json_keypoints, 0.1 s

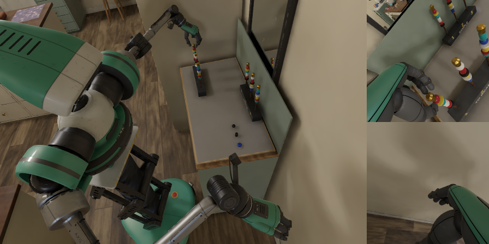R 578 -173 1158, 0 0 -100, 100 0 0, 96, tips 15 -12 123, 21 106 124, 4 106 125, -13 107 122, -28 104 102. L 168 803 1042, 0 0 -100, -100 4 0, 24, tips 15 -27 124, 24 -66 126, 6 -67 125, -10 -40 63, -21 -39 58. Base. Camera 505 -377 1865, -25 57 -78, 96 22 -14
{"right": {"points": [578.3, -172.9, 1278.2, 520.2, -172.9, 1158.3, 636.2, -172.9, 1158.2], "thumb": [15.0, -12.0, 123.1], "index": [21.1, 105.6, 124.2], "middle": [4.0, 106.3, 125.3], "ring": [-12.5, 106.7, 121.6], "little": [-28.2, 104.4, 102.2]}, "left": {"points": [168.5, 803.1, 1162.1, 146.1, 804.0, 1042.1, 190.4, 802.0, 1042.0], "thumb": [15.2, -27.3, 124.3], "index": [23.9, -66.4, 125.5], "middle": [6.0, -67.1, 125.4], "ring": [-10.0, -40.2, 62.8], "little": [-21.3, -38.7, 57.6]}, "base": [0.0, 0.0, 0.000]}

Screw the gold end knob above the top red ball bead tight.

{"right": {"points": [578.2, -172.8, 1278.3, 520.1, -172.8, 1158.3, 636.1, -172.8, 1158.2]}, "left": {"points": [168.5, 803.0, 1162.7, 146.5, 804.1, 1042.7, 190.3, 802.1, 1042.7], "thumb": [15.4, -27.4, 124.3], "index": [23.9, -65.9, 125.6], "middle": [6.0, -66.3, 125.3], "ring": [-9.9, -40.2, 64.8], "little": [-21.4, -38.7, 59.6]}}
